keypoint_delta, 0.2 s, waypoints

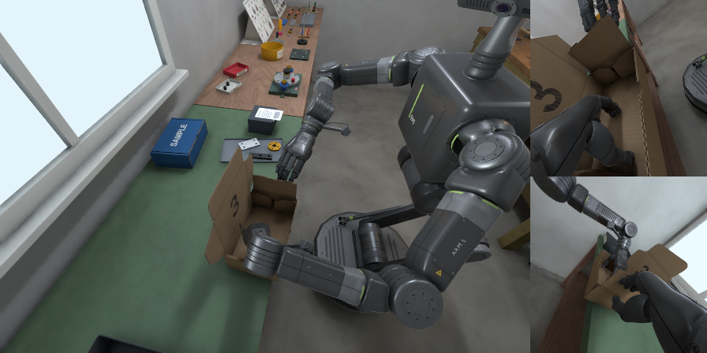R 93 577 527, -25 94 -25, -44 -34 -83, 35, tips 24 57 117, 23 107 124, 4 106 125, -13 107 122, -28 104 103. L -11 672 317, -3 100 0, 14 1 -99, 74, tips 15 -3 124, 24 -91 125, 6 -92 125, -10 -40 66, -22 -39 60. Base. Camera 1489, 0 74 67, 100 0 0

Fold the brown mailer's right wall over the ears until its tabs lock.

R492500495509502506511501494t500500500i500501499m500500500r500500500l500500500 L501510501501499501503502492t500499500i500499500m500498501r500500500l500500500 B500500500
